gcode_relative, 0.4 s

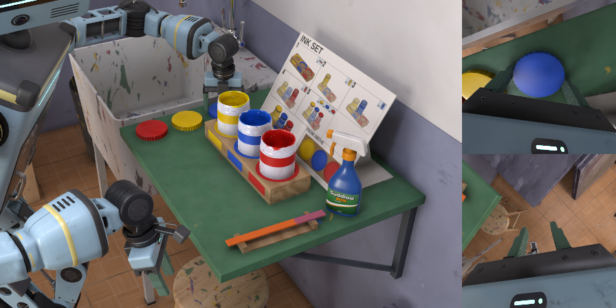R 474 -388 932, 26 0 -97, -5 -100 -2, 45. L 547 390 863, -1 0 -100, 100 0 -1, 94. Base. Camera 649 -1237 1854, -4 81 -58, 100 5 0

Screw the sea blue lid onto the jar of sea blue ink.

T2 G91 G1 X0.0 Y0.0 Z0.0 A0.0 B0.0 C0.0 S84.6
